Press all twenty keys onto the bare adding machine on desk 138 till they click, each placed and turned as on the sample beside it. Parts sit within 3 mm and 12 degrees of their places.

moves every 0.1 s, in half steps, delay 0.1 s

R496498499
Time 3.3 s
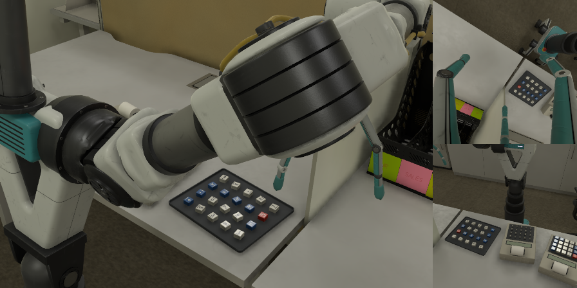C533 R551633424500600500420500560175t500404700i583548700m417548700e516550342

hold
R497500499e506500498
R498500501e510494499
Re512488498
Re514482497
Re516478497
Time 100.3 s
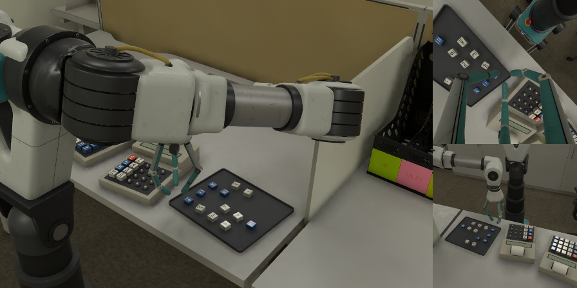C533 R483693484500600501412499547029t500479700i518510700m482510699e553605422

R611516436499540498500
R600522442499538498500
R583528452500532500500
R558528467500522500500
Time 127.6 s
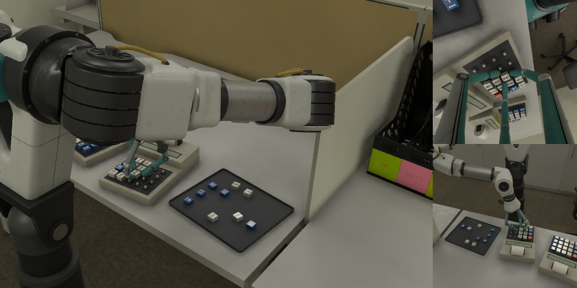C533 R451697510473595517404474496027t500480699i517510699m483510700e541609444

hold
R496494499495500493500
R492486503491500486500m501499500
R487478505485500476500m501499499
R486478507480500467500t500503500i498499500m504498499
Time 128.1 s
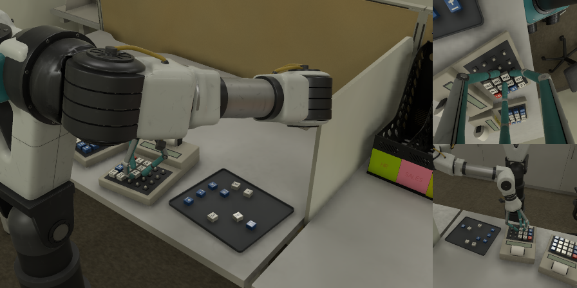C533 R451696510480597513402480497026t500480699i517510699m484509700e538606449

R483484506479500463500t500505500i496498500m505497500e431452594
R485490505480500467500t500505500m504498500
R491496503486500477500t500505500i496498500m504498500
R496500501t500505500i496498500m505497500
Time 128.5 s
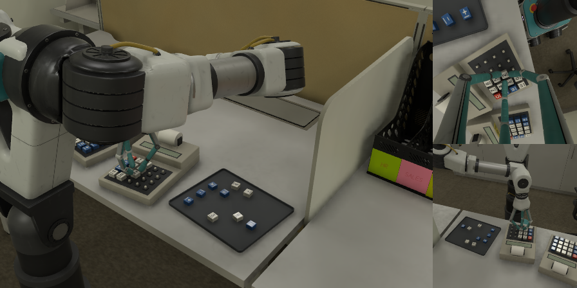C533 R450694510498600501400498499016t500486699i513507699m488507699e527600464

R497502499t500505500
R499504498t500505500i496498500m504498500
R497508499t500505500i497498500m505497500
R497514499t500505500i497498500
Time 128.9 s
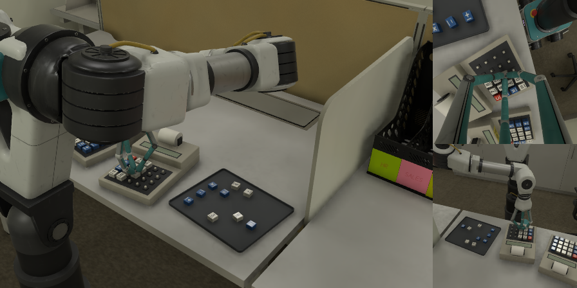C533 R450695510500600500400500499003t500493700i508505699m494503700e526600464

R497518499t500505500i496498500m504498500
R497522499
Ri496498500
R497522499i496497500
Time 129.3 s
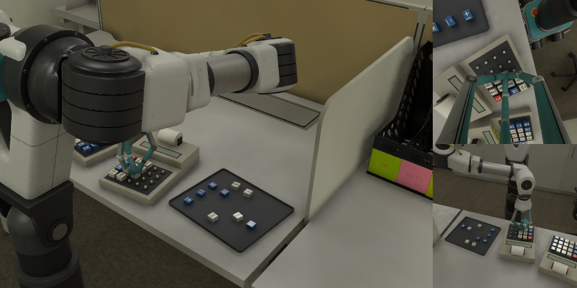C533 R450696510500600501400500498000t500495700i507504700m496504700e526600465

hold
Rt500504498i496498498m504497498
Rt500505498i495497498m505496498
hold
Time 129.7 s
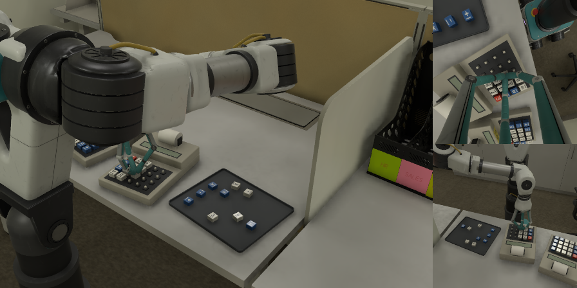C533 R450696510500600501400500498000t500495699i506504699m496503699e526601465

R497512497
R497498497
R503490497t500503499i497498499m503497499
R515484495500502500500t500495500i503502500m497502500
R538480493500506500500t500487500i510506500m489506500
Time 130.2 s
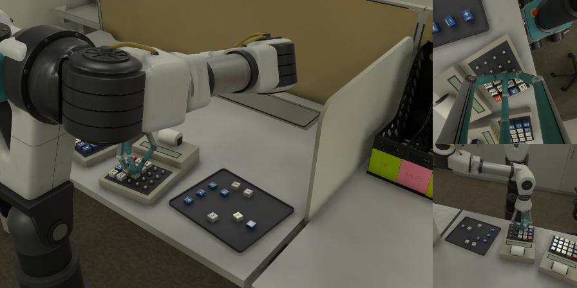C533 R450695510500600500400500499000t500494699i506503699m495503700e527600464

R564482490500514500500t500486500i512507500m487507500
R593486487500522500500
R611490484500528500500
R623492482500530500500e570478420
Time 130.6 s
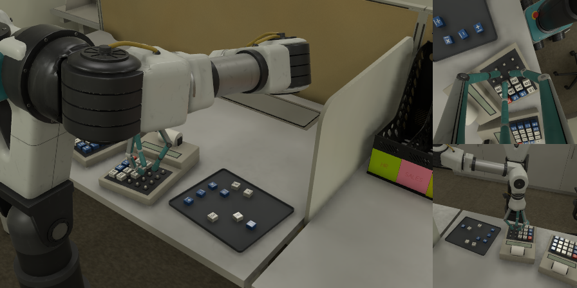C533 R462693508500600500400500508028t500480699i518510699m482510699e537597455

R626496484500530500500
R628500483499530498500
R628502483499532498500
R628504483499532498500
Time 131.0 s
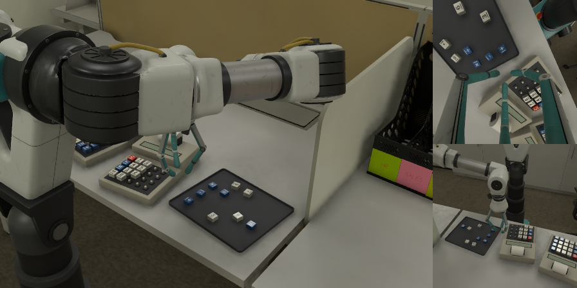C533 R485692505500600501403500526029t500480699i518511699m482510699e547594440

R626506484500532500500
R626512484500530500500
R622518485500530500500e529494431
R609522485499528498500
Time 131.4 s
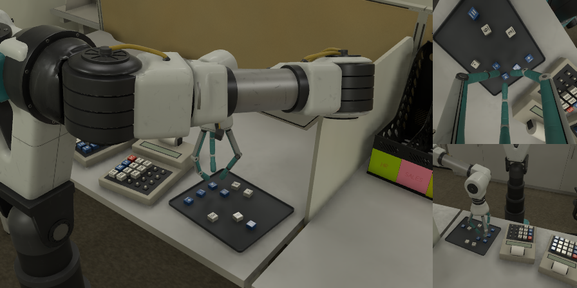C533 R507694502499600500410499544029t500480699i518511699m482510699e554594426

R589526488499524498500
R561528491499516498500
R534526494
R514518497500504500500
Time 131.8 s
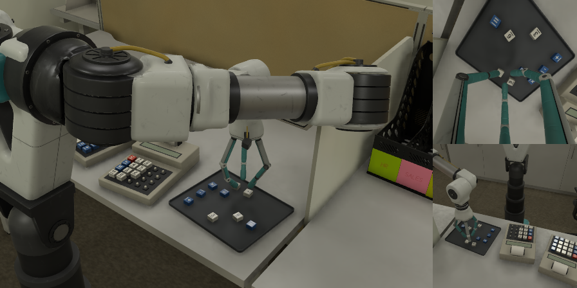C533 R522699500500600500417500555029t500480699i518511699m482510699e555595421

R504508499
hold
hold
hold
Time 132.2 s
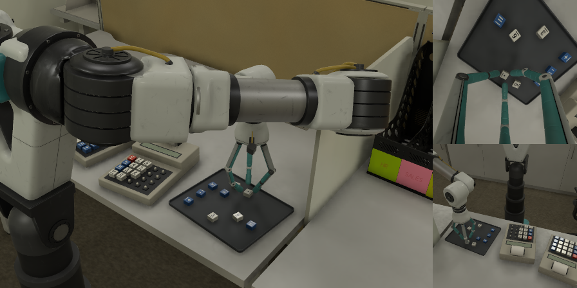C533 R524701500499600500417500556029t500480699i518511699m482510699e555595420

R498506501501500497500
R496514501
R497520503
R497518503t500502500i499499500m502499500
R498514501t500504500i497498500m504498500
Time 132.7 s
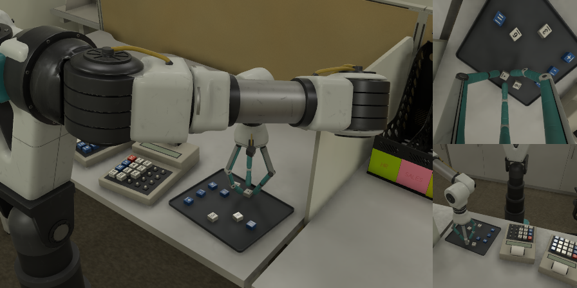C533 R524704500500600500417500556029t500480699i518511699m482510699e555597421

R497508499m504498500
Rt500504500i497498500m504498500
Rt500503500i497498500m503498500
Rt500499500i500501500m501500500
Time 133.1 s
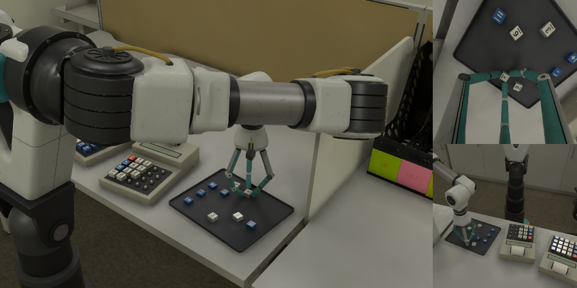C533 R524705500500600500417500556020t500484699i516509699m486508700e555598421

Rt500502499i496498499m505497498
hold
hold
R494486500500504500500t500503500
R485470501500510500500
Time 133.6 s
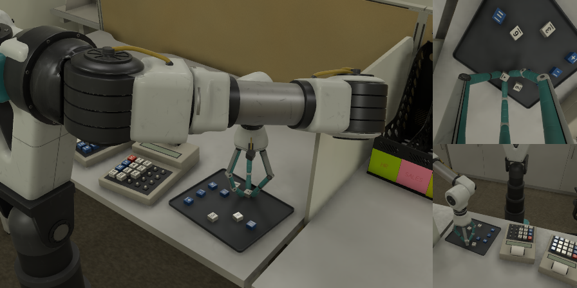C533 R524705500500600500417500556020t500484699i515508699m486507699e555598421

R460452501501526504500
R434444500502544506500i496498499
R404446500503560509500e498494507
R384452502503570514500e495504515
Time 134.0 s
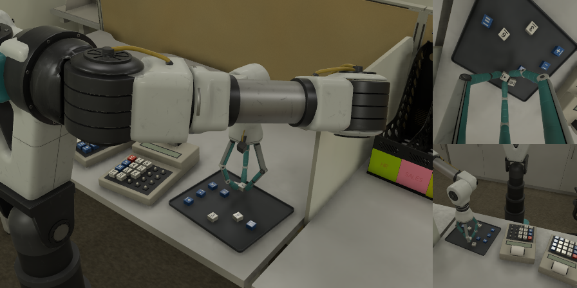C533 R516698501498600502429498570019t500485699i515508699m487507699e555596421

R370464503502574516500e492512520
R363472503502576516500
R363480501500578517500
R363486501498578520500
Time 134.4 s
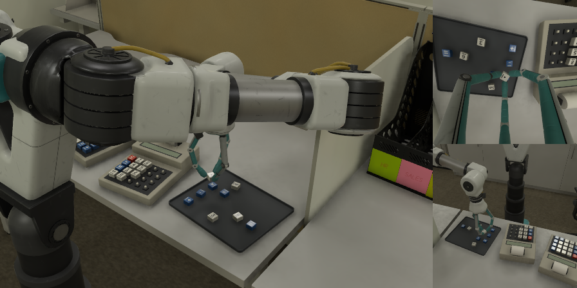C533 R494692502491599506466492594019t500485699i515508699m487507699e552600427

R363492501497578520500
R363498503497576522500
R363504503495574523500t500503499i495499499m504499499
R370510503495572521500e459566534
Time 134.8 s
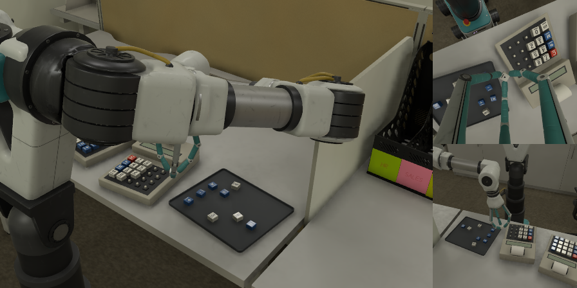C533 R470691503483598510512492599019t500485699i515508699m487507699e546610434

R389516503494562519500
R410518504495550515500
R440520504496532512500
R465518502
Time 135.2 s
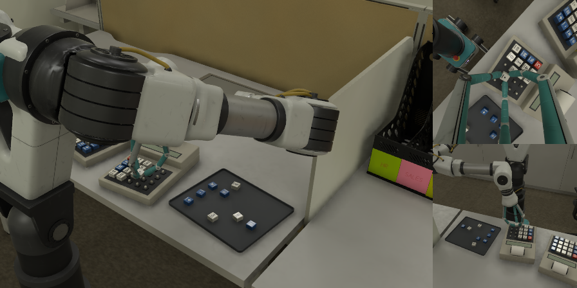C533 R451694503477596513547499588019t500485699i515509699m486508699e539620439

R484512502501506504500
hold
hold
R497498499500500500500
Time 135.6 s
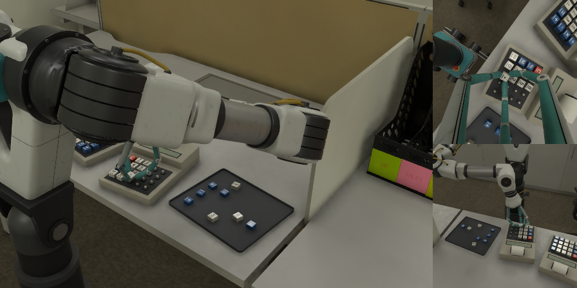C533 R448696504476596515551500586019t500485699i515509699m486508699e538622438

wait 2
R497502499502498499500
R495506498503498501500
R494508496503498501500
R495508498
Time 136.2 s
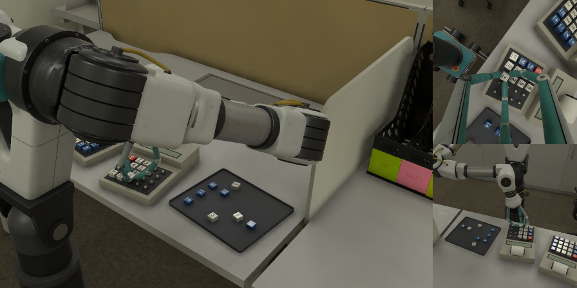C533 R448696504475596515550499587019t500485699i515509699m486508699e538623438

R496506499
R496504501
hold
hold
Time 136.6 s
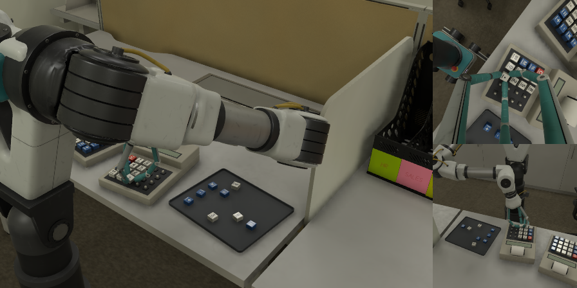C533 R447697504475595515550499587019t500485699i515509699m486508699e538624437

hold
Rt500501499i498499499m503499499
Rt500499500i500500501m501500500
Ri501501500m499500500
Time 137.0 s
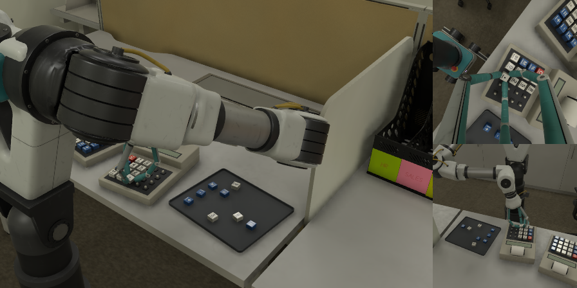C533 R447697504475595515550499587020t500485699i515509699m486508699e538624437

Rt500498500i502501500m498501500
Rt500498500i503502500
Rm499501500
hold
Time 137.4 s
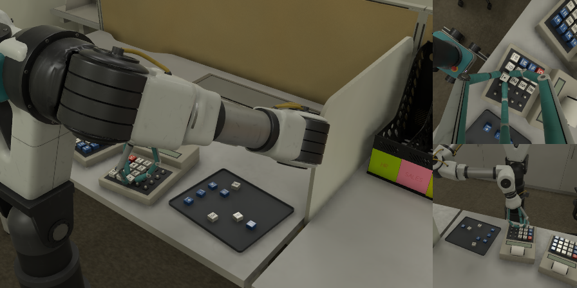C533 R447697504475595515550499587024t500483699i516510699m484509700e538624437

hold
Ri503502501
R498498501499500498500
R494490502495500493500i504502501
R492484503493500486500
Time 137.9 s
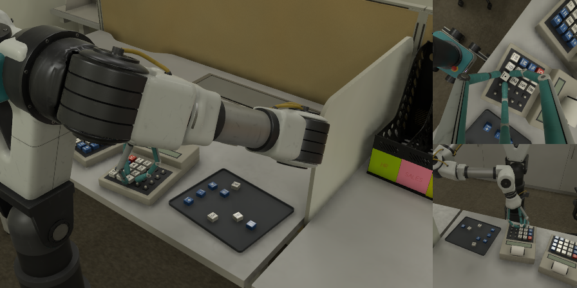C533 R447697504476596515550499587025t500483699i518511700m484509700e538623438

R487478507485500476500t500499500i501500500
R485480505481500469500t500502501i496498500m503498500
R484484508480500467500t500504501i495497500m505497500
R485492505481500469500t500505500i495497500
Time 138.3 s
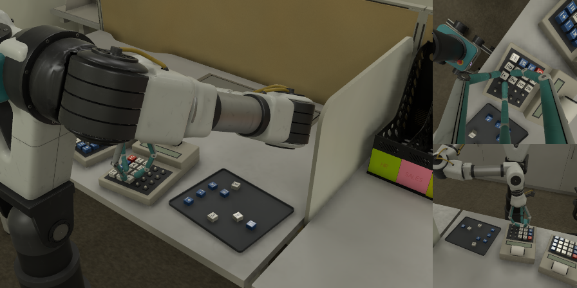C533 R447694504491599505550500587021t500484700i516510700m486508700e530619452

R491496503t500506500i495497500m505497500
R494500500494500489500t500506500i495497500m505498500
R499502498t500506500i495497500m505497500
R499504498t500506500i495497500m505497500
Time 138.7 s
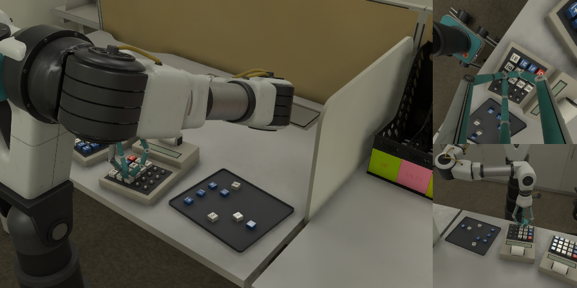C533 R446694504500600500550500587006t500492700i510506700m493504700e525617458

R498508501t500506500i495497500m505497500
R498514501i495497500
R497518499t500503499i498499499m502498499e499502498
R497522499t500506497i494496497m507496497
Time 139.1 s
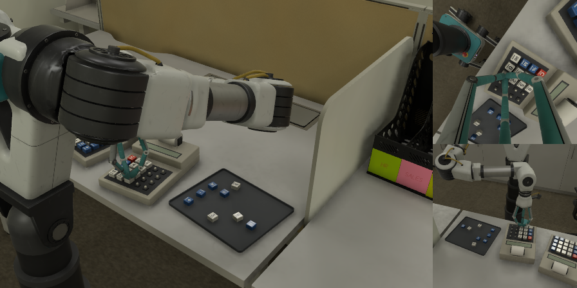C533 R446695504500600500550500587000t500495700i507504700m495504700e525618458

Rt500506498
R498520501
hold
hold
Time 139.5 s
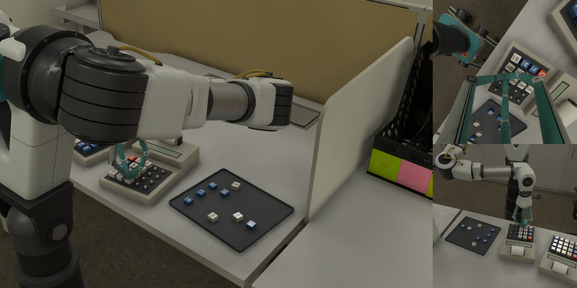C533 R446696504500600500550500587000t500496699i506504699m495504699e525617459

R498506501
R500492500
R511486502500498500500t500500499i499499499m501498499
R530480502500496500500t500490500i507503500m493503500
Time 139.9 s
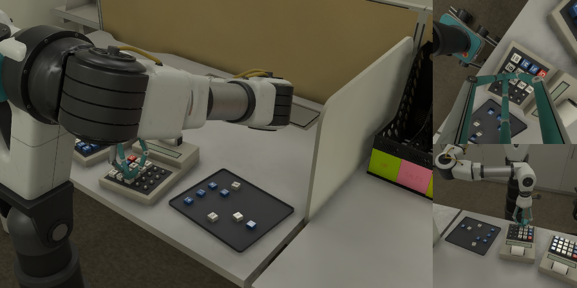C533 R447695504500600500549500587000t500496700i506504699m495504700e525617458

R559480500500490500500t500484500i511506500m488506500
R585484502500482500500t500486500i511506500m488506500
R614488505500476500500i506504500m493504500
R632492507500472500500
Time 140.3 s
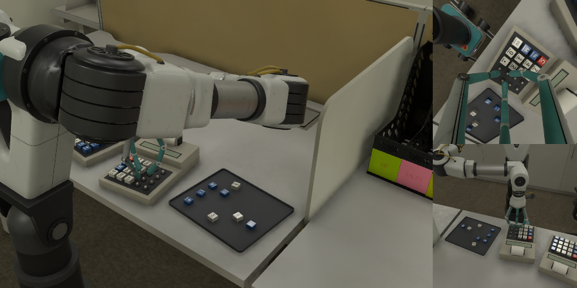C533 R460693505500600500541500591028t500479699i517510699m483510699e534612451

R640496506500470500500e570456427
R642498507500468500500
R642502507499468498500
R640506506499470498500
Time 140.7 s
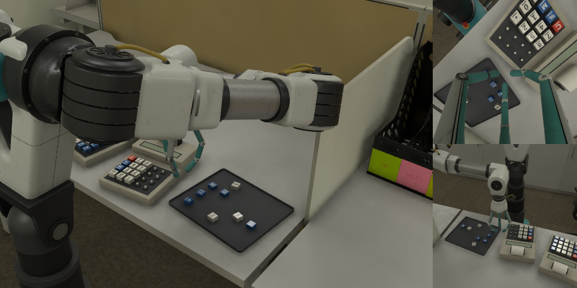C533 R486692506500600500524500597029t500479699i518510699m482510699e545605439

R638514507499470498500
R631518505500472500500
R612524505500474500500
R586528504502480499500
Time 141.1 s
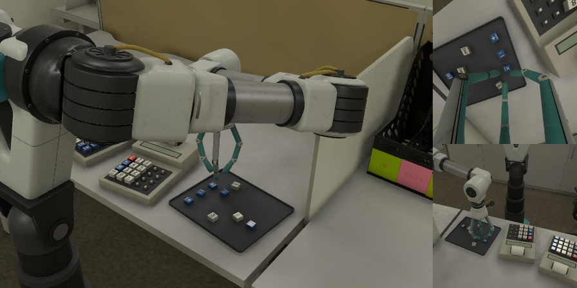C533 R509696507500600499507501600029t500479699i518510699m482510699e551602429

R554530502501486497500e507498485
R528524501e502502495
R509514501
R500506500
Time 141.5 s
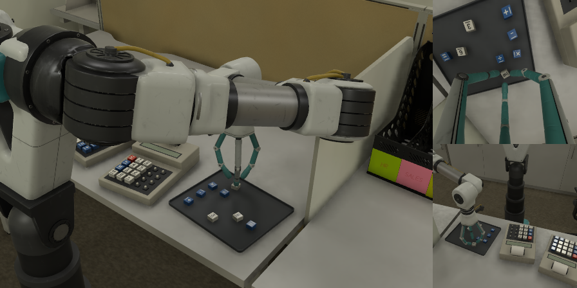C533 R516700507500600500501500600029t500479699i518510699m482510699e552603427

hold
R498498501500500500500
hold
hold
R496506499
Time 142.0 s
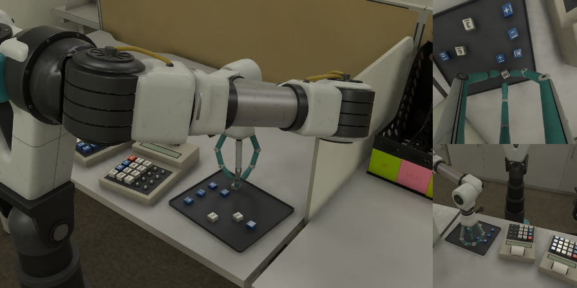C533 R516701507500600500501500600029t500479699i518510699m482510699e552603427

R496514499500498500500
R496520499
R498518501t500502500i498499500m502499500
R498514501t500505500i496498500m504497500
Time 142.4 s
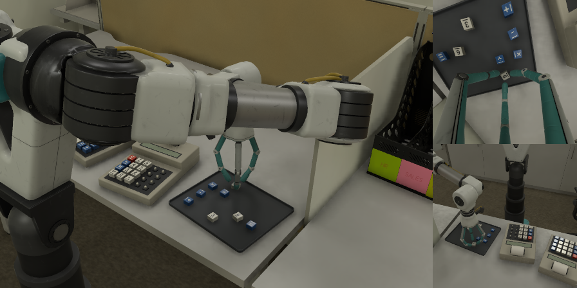C533 R516703508500600500500500600029t500479699i518510699m482510699e551604427

R497510499
R497504499t500504500i496498500m504498500
Rt500502499i498499499m503498499
Rt500502499i497498499m504497498
